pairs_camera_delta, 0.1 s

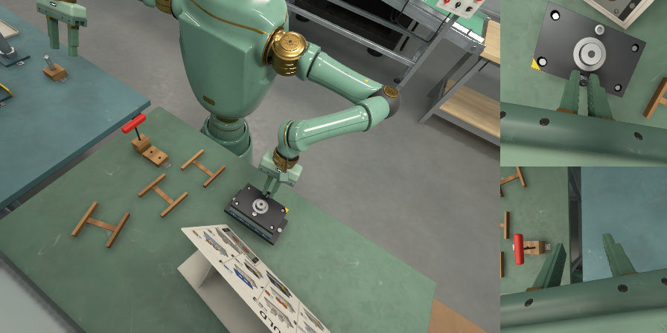R -527 -335 715, -31 82 48, -91 -40 10, 51. L 57 77 765, -28 75 61, -89 -44 14, 12. Base. Camera 798, 14 -54 -83

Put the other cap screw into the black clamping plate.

R: position x=+0 y=+0 z=+0 | L: position x=+0 y=+1 z=+2 grip=-12 | base forward=+0 left=+0 turn_left=+0.0
